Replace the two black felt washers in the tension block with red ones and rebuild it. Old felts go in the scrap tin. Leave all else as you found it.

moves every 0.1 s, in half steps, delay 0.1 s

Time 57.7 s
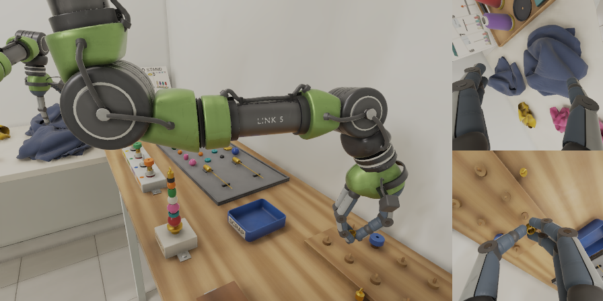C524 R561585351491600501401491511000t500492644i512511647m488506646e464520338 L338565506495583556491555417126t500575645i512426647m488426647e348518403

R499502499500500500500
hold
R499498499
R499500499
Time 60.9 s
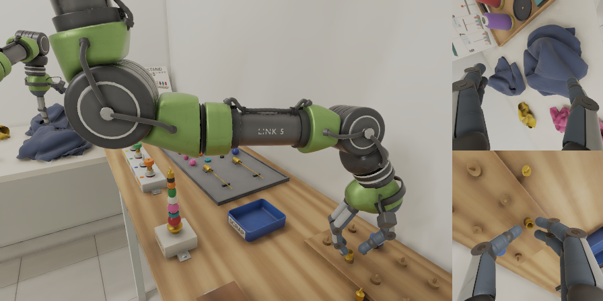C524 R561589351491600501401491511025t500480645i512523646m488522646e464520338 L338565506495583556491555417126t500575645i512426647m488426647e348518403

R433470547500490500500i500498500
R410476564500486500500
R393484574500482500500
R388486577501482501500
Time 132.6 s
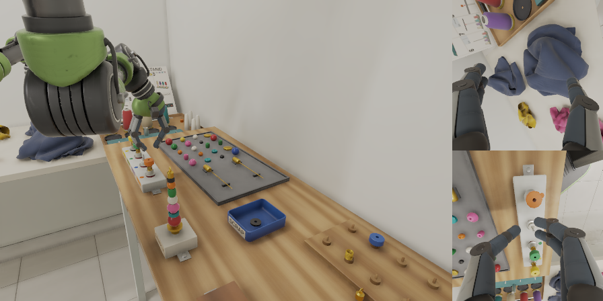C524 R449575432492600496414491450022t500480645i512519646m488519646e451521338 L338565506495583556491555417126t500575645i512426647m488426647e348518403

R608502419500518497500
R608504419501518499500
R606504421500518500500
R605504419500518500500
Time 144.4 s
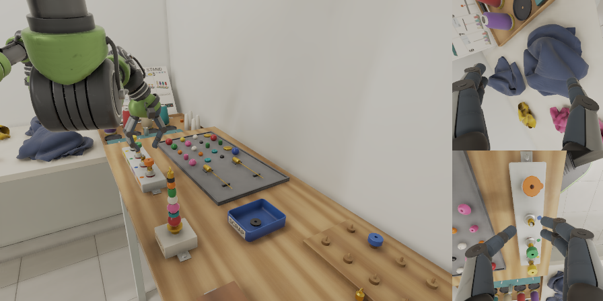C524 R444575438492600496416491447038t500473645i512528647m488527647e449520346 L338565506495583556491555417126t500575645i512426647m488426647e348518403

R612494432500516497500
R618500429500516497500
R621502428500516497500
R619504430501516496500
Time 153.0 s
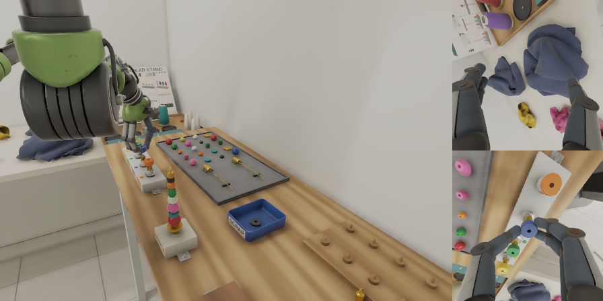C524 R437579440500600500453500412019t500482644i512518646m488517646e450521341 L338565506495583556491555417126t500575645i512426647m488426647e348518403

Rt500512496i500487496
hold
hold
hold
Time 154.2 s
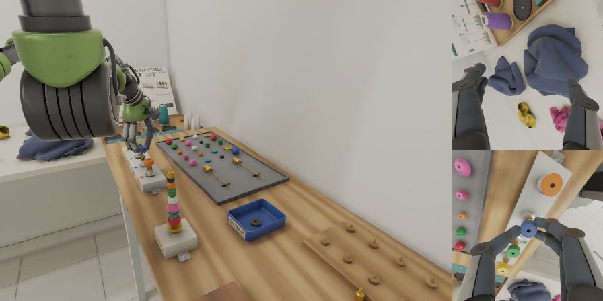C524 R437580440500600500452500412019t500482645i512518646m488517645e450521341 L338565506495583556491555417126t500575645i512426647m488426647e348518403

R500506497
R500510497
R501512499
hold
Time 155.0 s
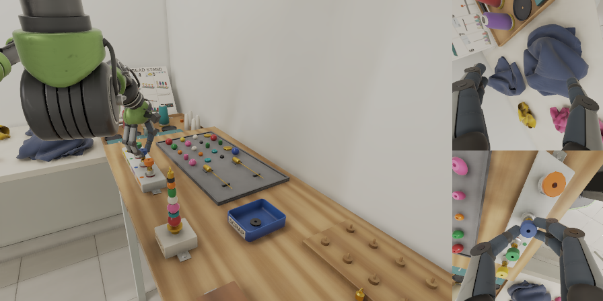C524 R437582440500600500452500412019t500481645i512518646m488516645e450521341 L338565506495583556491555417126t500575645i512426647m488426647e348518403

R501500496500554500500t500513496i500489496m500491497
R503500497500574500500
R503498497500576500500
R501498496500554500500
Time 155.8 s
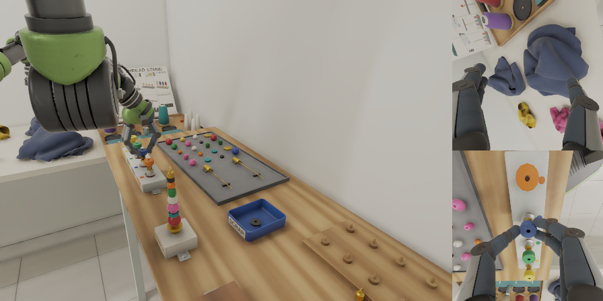C524 R437582440500600500417500444019t500481645i512517646m488517646e448520347 L338565506495583556491555417126t500575645i512426647m488426647e348518403

Rt500509497i500493498m500494498
R500500494500500500500t500503499i500497499m500498499
R498498493t500499500i500501500m500501500
R495498493t500498500i500502500m500502500
R494498492t500498500i500504500m500504500
R492498490t500497500i500505500m500505500
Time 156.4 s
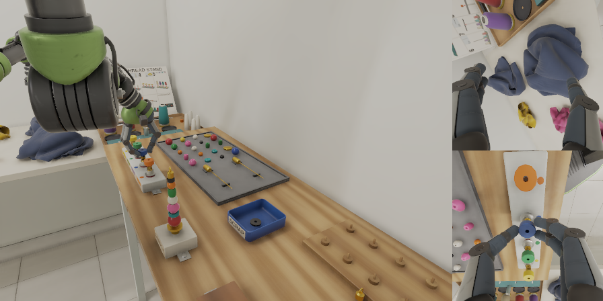C524 R437582440500600500417500445025t500477646i512519646m488518646e448520347 L338565506495583556491555417126t500575645i512426647m488426647e348518403

R492498490t500490499i500512500m500512500
R491498489t500489500m500511501
R490498491t500490500i500508501m500509501
R491498492t500497500
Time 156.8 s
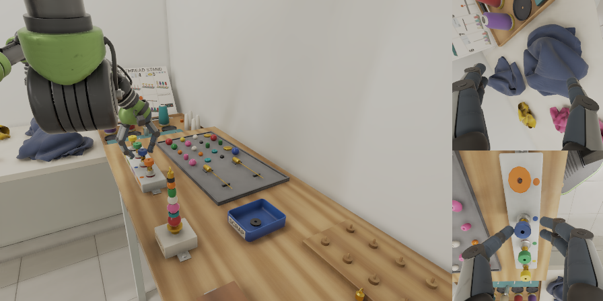C524 R435582438500600500417500444047t500466646i512530646m488530646e448520346 L338565506495583556491555417126t500575645i512426647m488426647e348518403

R492498490t500501500
R499498477i500501500
R501498463t500503500m500501500
R490498454
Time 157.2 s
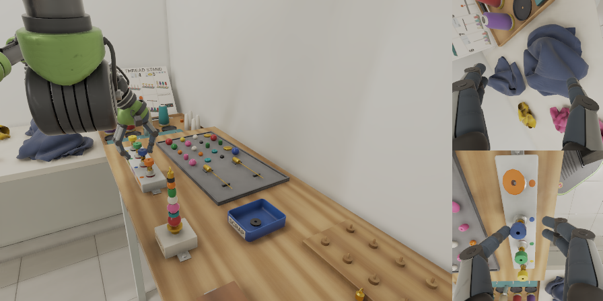C524 R435581436500600500417500444052t500463646i512532647m488531647e448520344 L338566506495583556491555417126t500575645i512426647m488426647e348518403

R476498455t500506499
R460500470t500507499
R453498490t500508499
R454500515
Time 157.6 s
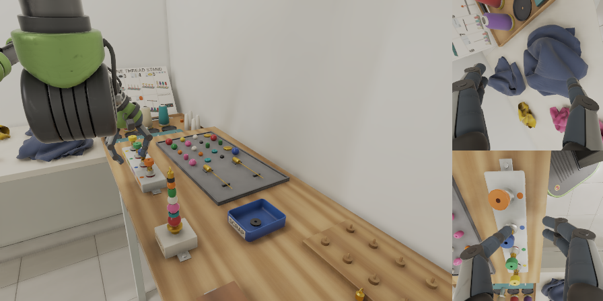C524 R430581430500600500417500445047t500468645i512532647m488532647e449520341 L338565505495583556491555417126t500575645i512426647m488426647e348518403

R463498532t500503500
R484500542t500499500
R504498544t500497501
R525500536t500496501
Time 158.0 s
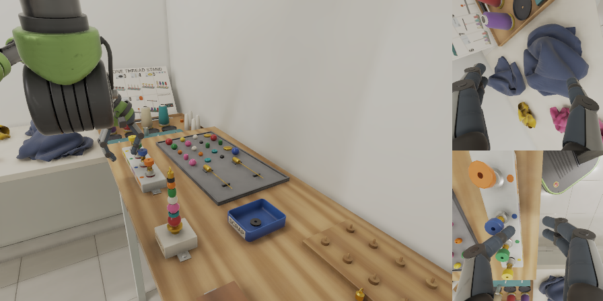C524 R425581437500600500417500444044t500471645i512532647m488532647e446520348 L337566506495583556491555417126t500575645i512426647m488426647e348518403

R541500520
R548500500t500494501
R549500482t500494500
R539502460
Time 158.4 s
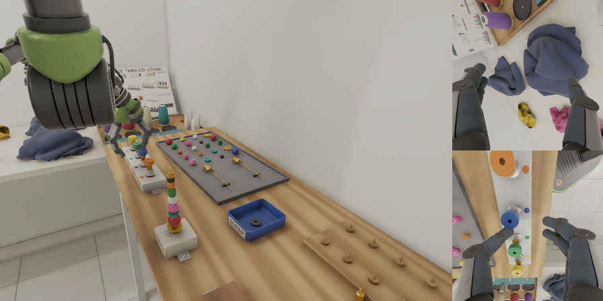C524 R432581440499600500417500444051t500464646i512532647m488532647e447520348 L337566506495583556491555417126t500575645i512426647m488426647e348518403

R523502448
R499500448t500503500
R476500455t500504500
R462500474t500505500
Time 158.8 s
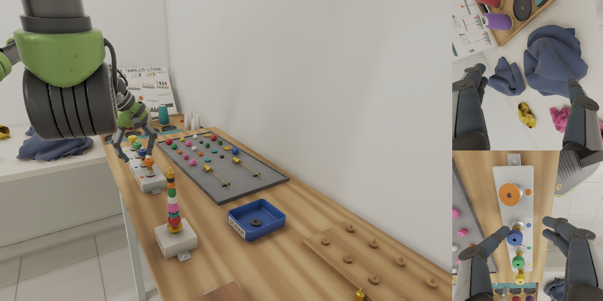C524 R434582431500600500417500444053t500462646i512532647m488532647e449520341 L338565505495583556491555417126t500575645i512426647m488426647e348518403

R453500493t500506499
R455498514t500506499
R463496532t500504499
R484498542t500501500
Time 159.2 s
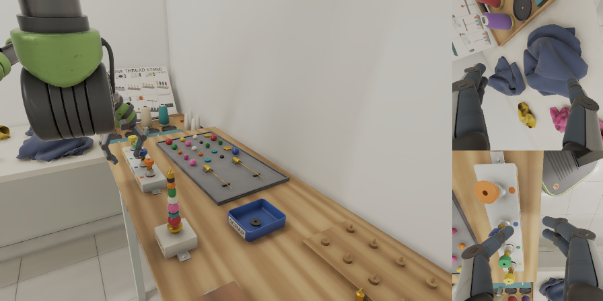C524 R426582432500600500417500445045t500470645i512532647m488532647e448520344 L338565506495583556491555417126t500575645i512426647m488426647e348518403

R502500545t500499501
R525500536t500497501
R539500522t500496501
R547500502t500494501
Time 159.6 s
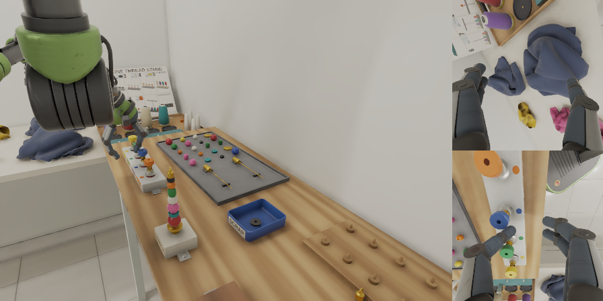C524 R428581439499600500417500444043t500472645i512532647m488532647e446520349 L337566506495583556491555417126t500575645i512426647m488426647e348518403

R549500482t500493501
R539502460
R524502446
R500500446
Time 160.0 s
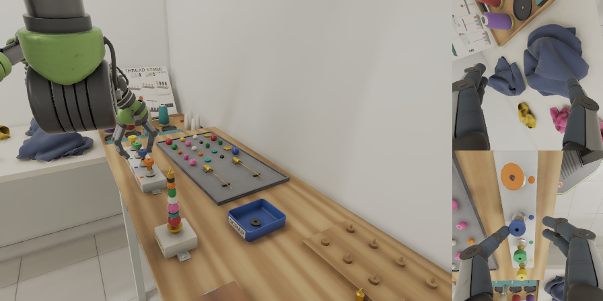C524 R434582436499600500417500444053t500462646i512532647m488532647e448520344 L338565506495583556491555417126t500575645i512426647m488426647e348518403

R478500453t500504499
R460500472t500505499
R453500493t500506499
R455498514t500506500
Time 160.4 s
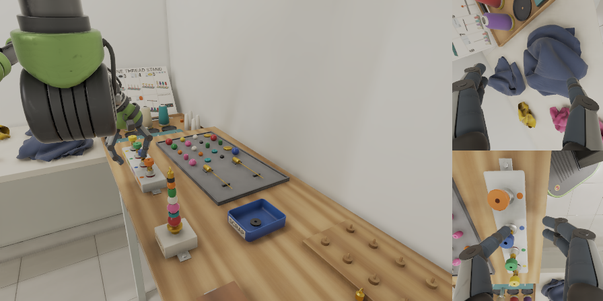C524 R430582429500600500417500445049t500466645i512532647m488532647e449520341 L338565505495583556491555417126t500575645i512426647m488426647e348518403

R463498532t500503500
R484500542
R502500545t500498500
R525500536
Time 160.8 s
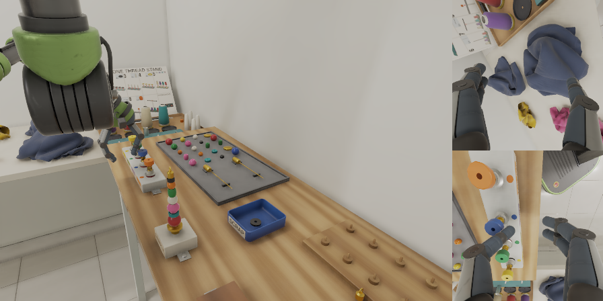C524 R425582436500600500417500444044t500471645i512532647m488532647e446520348 L337566506495583556491555417126t500575645i512426647m488426647e348518403

R539500522t500496501
R548500503t500494501
R549500485t500494501
R537500477t500495501
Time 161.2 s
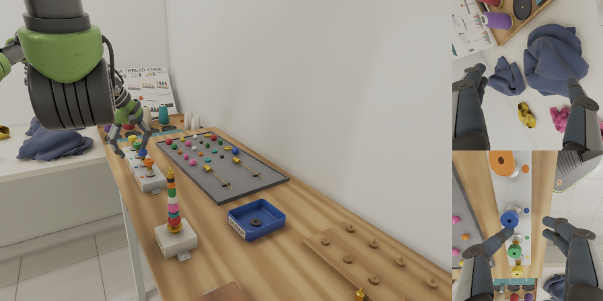C524 R432582440499600500417500444050t500465646i512532647m488532647e447520348 L337566506495583556491555417126t500575645i512426647m488426647e348518403

hold
Rt500501500
Rt500503500
Rt500503499
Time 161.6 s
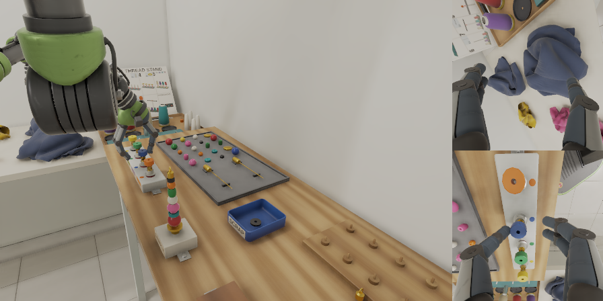C524 R434582437500600500417500444052t500463646i512532647m488532647e448520346 L338565505495583556491555417126t500575645i512426647m488426647e348518403

R501500496t500504499
R503500481t500505499
R502500464t500505499
R492500452t500506499
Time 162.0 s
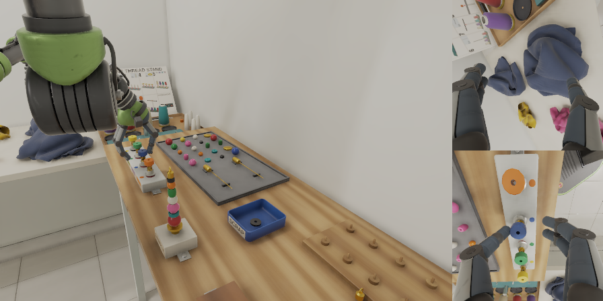C524 R435582436500600500417500444052t500463646i512532647m488532647e448520344 L338566506495583556491555417126t500575645i512426647m488426647e348518403

R476500455
R460498470t500508499
R451498491t500508499
R455498514
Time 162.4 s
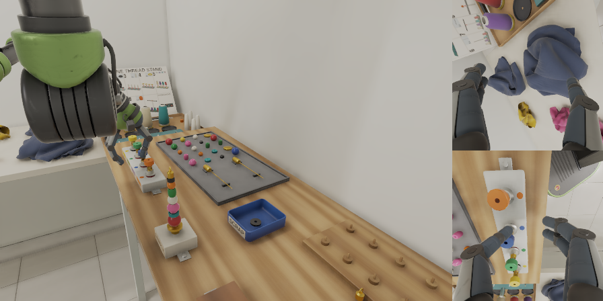C524 R430582430500600500417500445045t500470645i512532647m488532647e449520341 L338565505495583556491555417126t500575645i512426647m488426647e348518403

R465500530t500501500
R487500539t500498501
R504500541t500497501
R524498533t500496501
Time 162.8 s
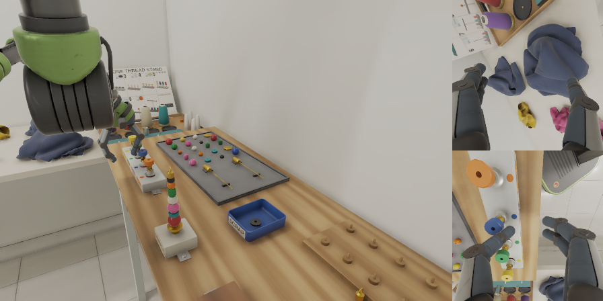C524 R425582436500600500417500444044t500471645i512532647m488532647e446520348 L337566506495583556491555417126t500575645i512426647m488426647e348518403

R539500522t500495501
R548500503t500494501
R550502483t500493501
R540502461t500495500
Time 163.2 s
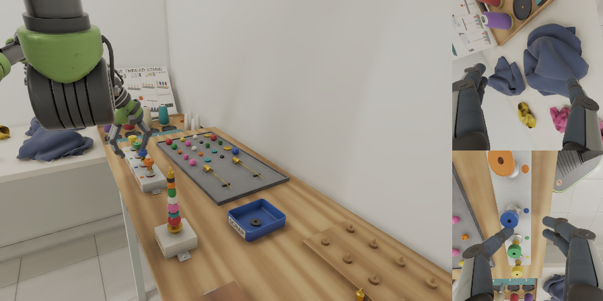C524 R431582440499600500417500444051t500464646i512532647m488532647e447520348 L337566506495583556491555417126t500575645i512426647m488426647e348518403

R524502446
R497500446t500502499
R478500453t500504499
R462498474t500505500
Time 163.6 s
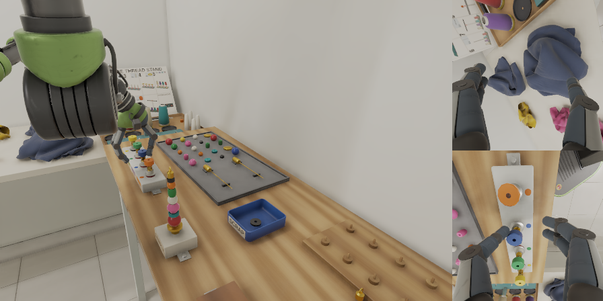C524 R433582431500600500417500444054t500461646i512532647m488532647e449520341 L338565505495583556491555417126t500575645i512426647m488426647e348518403

R453500493t500507500
R456498517t500506500
R461498532t500504500
R469498531
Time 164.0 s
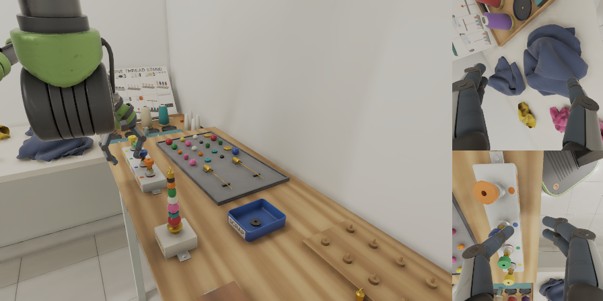C524 R426582432500600500417500445045t500470645i512532647m488532647e447520344 L338565505495583556491555417126t500575645i512426647m488426647e348518403

R476500527t500498500
R495500533t500498500
R519498541t500498500
R546498539t500498500
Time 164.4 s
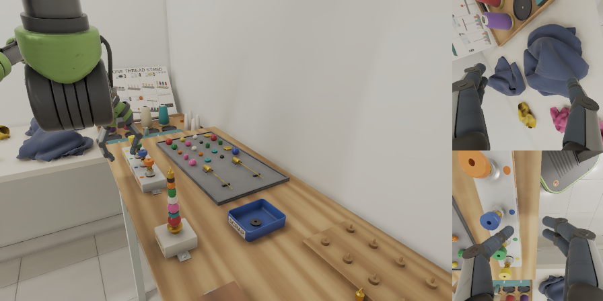C524 R424582438500600500417500444047t500468645i512532647m488532647e445519350 L338565506495583556491555417126t500575645i512426647m488426647e348518403

R562498524
R568500502
R563500487
R543500482
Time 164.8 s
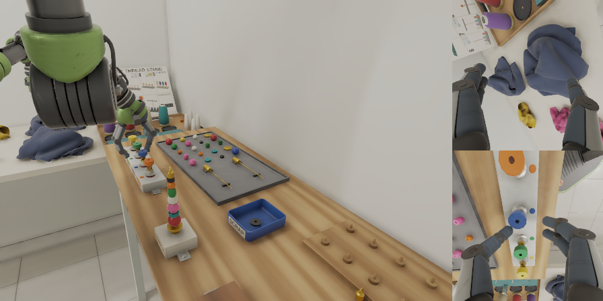C524 R435582441499600500417499444048t500467645i512532647m488532647e447520349 L338566506495583556491555417126t500575645i512426647m488426647e348518403

hold
hold
hold
hold
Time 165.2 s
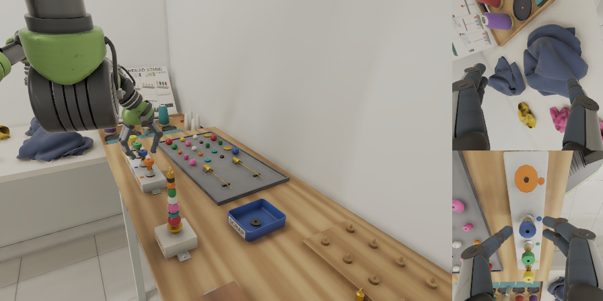C524 R437582440499600500417500444048t500467645i512532647m488532647e448520347 L338565506495583556491555417126t500575645i512426647m488426647e348518403

R501500499500464500500t500504500i500496500m500496500
R501500499500430500500t500505500i500495500m500495500
R500500497500402500500t500505500i500495500m500495500
R500498497503396500500t500505500i500495500m500495500
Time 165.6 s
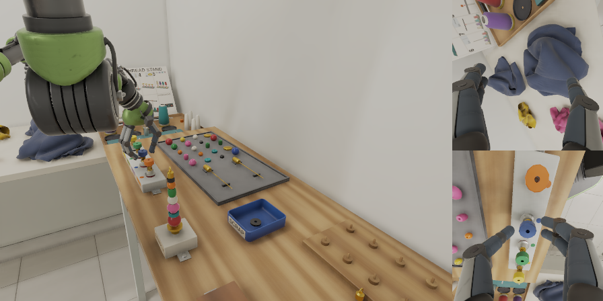C524 R437583440500600499439499421040t500471645i512528647m488528647e449520343 L338565506495583556491555417126t500575645i512426647m488426647e348518403

R500498497503394500500t500505500i500495500m500495500
R501498499503400500500t500503499i500497499m500498499
R501498501503430500500t500510497i500492498m500492498
Rt500503499i500497499m500497499
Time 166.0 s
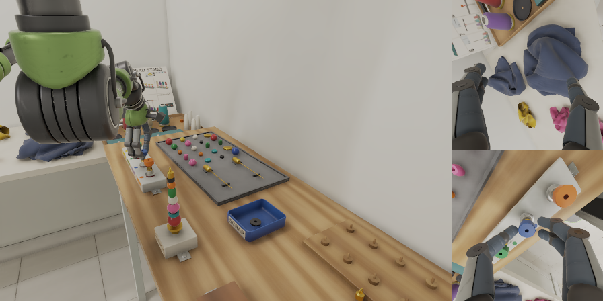C524 R437583440500600500493500400029t500477644i512523646m488523646e451521338 L338565506495583556491555417126t500575645i512426647m488426647e348518403

Rt500508498i500494499m500494499
Rt500497502i500502501m500502501
Rt500496502
Rt500495502i500503501
